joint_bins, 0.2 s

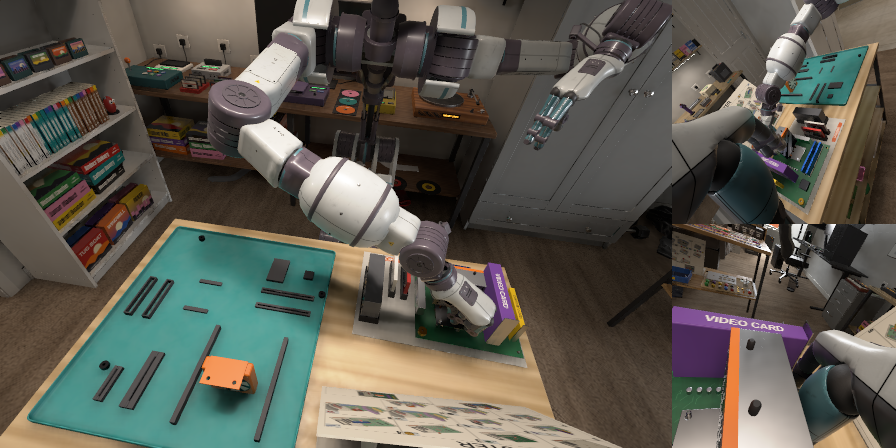R joints 108 9 -107 83 86 -32 19, 677 282 59, -16 11 -98, 49 87 2, 0, tips 22 47 153, 24 78 154, 9 56 79. L joints 121 119 -71 139 119 -74 -17, 331 429 385, 0 0 -100, -77 64 0, 119, tips 21 12 152, 34 -127 155, 9 -129 155. Torso joints 478. Base. Camera 1107 16 694, -74 -7 -67, -15 99 7

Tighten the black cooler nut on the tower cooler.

128 128 128 128 128 128 128 2 126 119 131 126 140 131 128 128 128 128 128 128 128 128 128 128 255 128 128 128 128 128 128 128 128 128 128 128 128 128
